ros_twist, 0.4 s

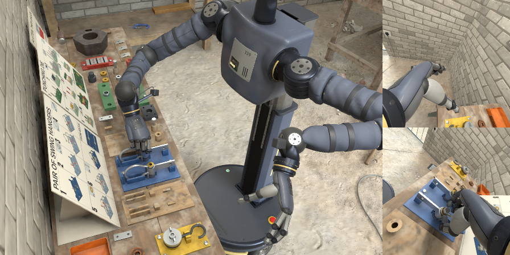R 502 -38 60, 1 -1 -100, 8 100 -1, 14, tips 17 27 107, 17 67 107, 6 43 72, -10 40 62, -21 39 56. L 447 483 247, 78 -13 -61, -4 -99 15, 96, tips 15 12 123, 21 -106 124, 4 -106 125, -13 -107 122, -28 -104 102. Base. Camera 864 797 1025, -41 -60 -69, -84 54 3

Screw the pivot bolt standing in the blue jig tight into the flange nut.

right_twist: {linear: {x: -0.004, y: 0.004, z: -0.001}, angular: {x: 0.01, y: 0.02, z: 1.99}}
right_gripper: {position: 0.014}
right_thumb: {thumb_x: 0.000, thumb_y: 0.000, thumb_z: 0.000}
right_index: {index_x: 0.000, index_y: 0.000, index_z: 0.000}
right_middle: {middle_x: 0.000, middle_y: 0.000, middle_z: 0.000}
right_ring: {ring_x: 0.000, ring_y: 0.000, ring_z: 0.006}
right_little: {little_x: 0.000, little_y: 0.000, little_z: 0.000}
left_twist: {linear: {x: 0.000, y: 0.000, z: 0.000}, angular: {x: 0.00, y: 0.00, z: 0.00}}
left_gripper: {position: 0.096}
left_thumb: {thumb_x: 0.000, thumb_y: 0.000, thumb_z: 0.000}
left_index: {index_x: 0.000, index_y: 0.000, index_z: 0.000}
left_middle: {middle_x: 0.000, middle_y: 0.000, middle_z: 0.000}
left_ring: {ring_x: 0.000, ring_y: 0.000, ring_z: 0.000}
left_little: {little_x: 0.000, little_y: 0.000, little_z: 0.000}
cmd_vel: {linear: {x: 0.000, y: 0.000}, angular: {z: 0.000}}
